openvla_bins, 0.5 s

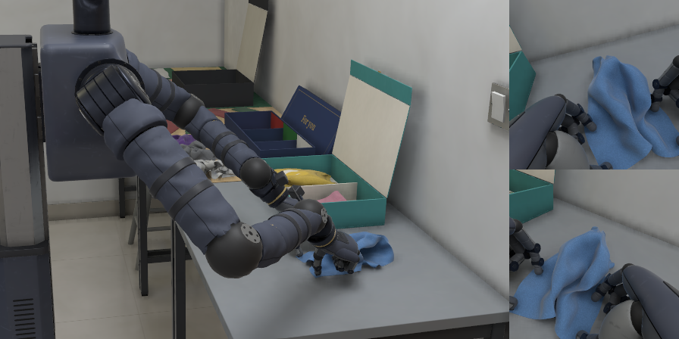R 169 220 1738, -16 75 64, 93 -11 36, 27, tips 16 17 124, 15 75 125, 6 43 74, -10 40 66, -22 39 60. L 133 188 1835, 15 99 -8, -92 11 -37, 29, tips 15 -16 124, 15 -77 125, 7 -44 74, -10 -40 66, -22 -39 60. Base. Camera 1556, 2 -95 -31

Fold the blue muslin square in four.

128 128 128 128 128 128 17 128 134 127 128 122 127 129 128 125 128 128 126 129 128 126 128 129 128 128 128 128 4 128 116 126 129 139 126 128 128 123 128 128 124 129 128 124 128 128 128
